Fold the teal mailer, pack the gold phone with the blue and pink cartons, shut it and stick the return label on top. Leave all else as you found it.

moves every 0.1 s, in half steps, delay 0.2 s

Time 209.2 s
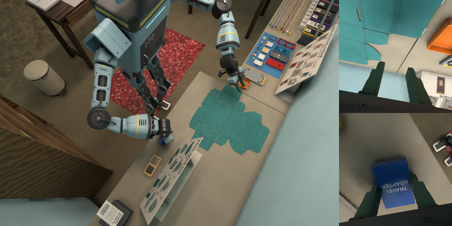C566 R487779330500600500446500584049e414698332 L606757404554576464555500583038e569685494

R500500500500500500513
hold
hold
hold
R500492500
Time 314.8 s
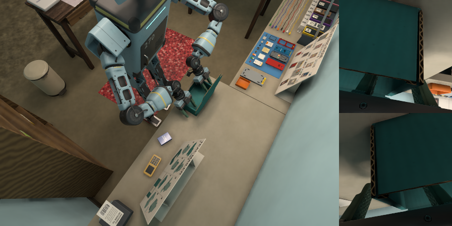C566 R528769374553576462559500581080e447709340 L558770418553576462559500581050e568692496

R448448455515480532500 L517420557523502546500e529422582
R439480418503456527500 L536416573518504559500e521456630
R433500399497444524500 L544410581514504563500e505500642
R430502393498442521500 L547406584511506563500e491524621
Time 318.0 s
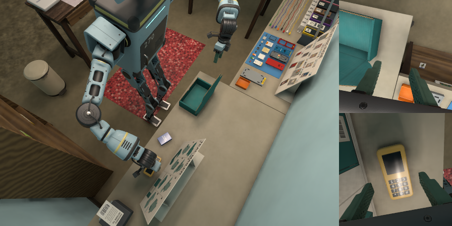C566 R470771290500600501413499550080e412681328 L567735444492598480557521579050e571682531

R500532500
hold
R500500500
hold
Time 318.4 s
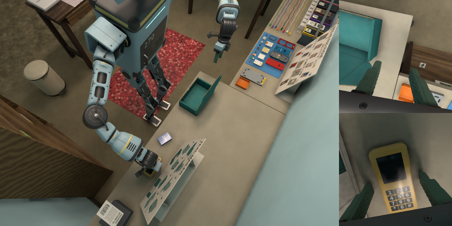C566 R470778291500600500413500550080e415684328 L567735444492598480557521579050e572682531

hold
hold
hold
R499498501
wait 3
R500500500500500500460
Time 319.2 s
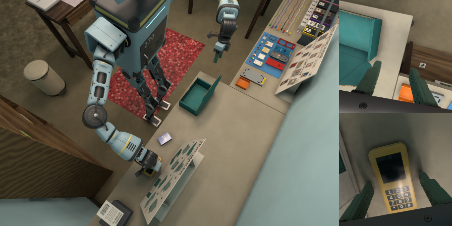C566 R470778291500600500413500550080e415684328 L567735444492598480557521579050e572682531

R500500500500500500460
R500500500500500500460
R500500500500500500460
R500500500500500500490
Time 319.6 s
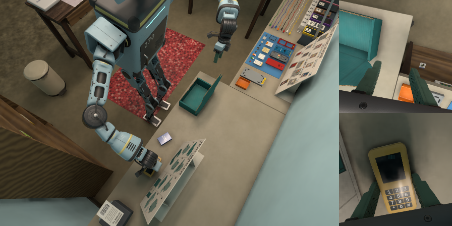C566 R470778291500600500413500550056e415684328 L567735444492598480557521579050e572682531

R500500500500500500490
R500500500500500500490
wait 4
R501460499
R501420499
R501402501
R505406509
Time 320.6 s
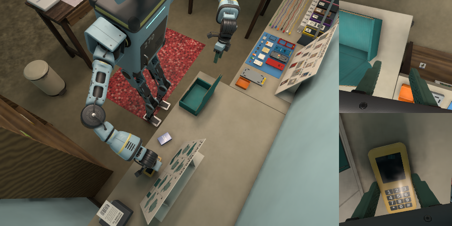C566 R470769291500600500413500550056e412680328 L567735444492598480557521579050e572682531

R518418532
R532436562
R544464587500502500500e501486499
R549490601500504500500
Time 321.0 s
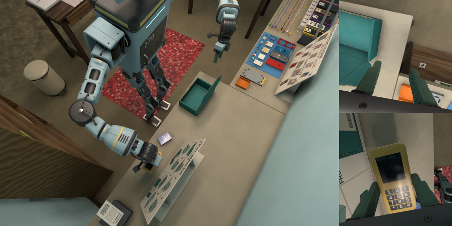C566 R474752298500600500413500550056e406675328 L567735444492598480557521579050e572682531

R556502609
R554504610501502501500
R554502607
R553502609501502499500e551506494
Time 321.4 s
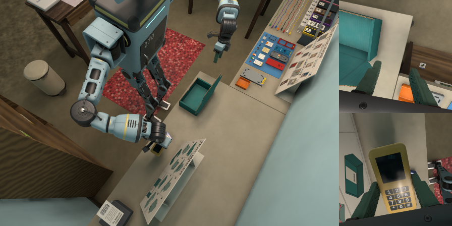C566 R485751321500600500414500552056e411675327 L567735444492598480557521579050e571682531

R553502609501504499500
R554502607
R559506606500502500500
R563506602500504500500
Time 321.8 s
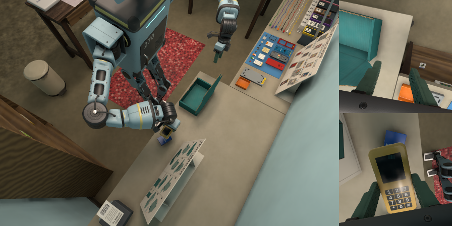C566 R497751345500600500416500553056e424678326 L567735444492598480557521579050e571682531

R567506601e603514515
R570506598
R575506594500502500500
R575508594500504500500
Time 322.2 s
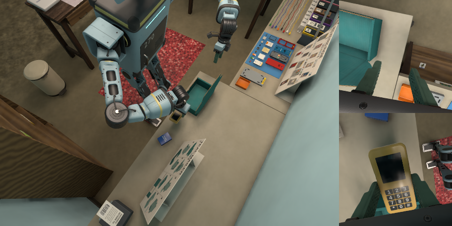C566 R511753367500600500417500555056e446682330 L567735444492598480557521579050e572682531

R576510593
R576510593501502499500e598514557
R576508593501502499500e595510565
R571506587e585512566
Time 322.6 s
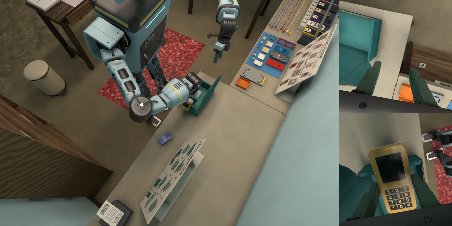C566 R528755388499600500418499557056e469686340 L567735444492598480557521579050e571682531

R544506555500502500500
R515502519
hold
hold
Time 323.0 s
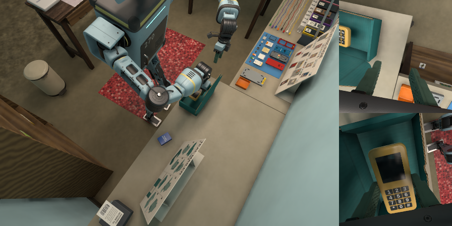C566 R538756400499600500419499558056e481688350 L568735444492598480557521579050e572682531

hold
hold
R500532497499500499500
R502564496
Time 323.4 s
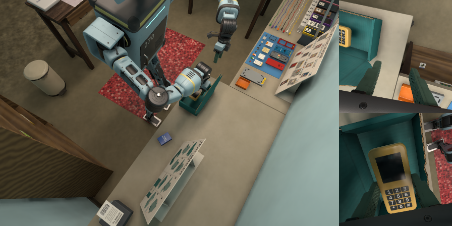C566 R538756400499600500419499558056e480688350 L567735444492598480557521579050e572682531

R499582499
R500578500
R500564500
R500542500
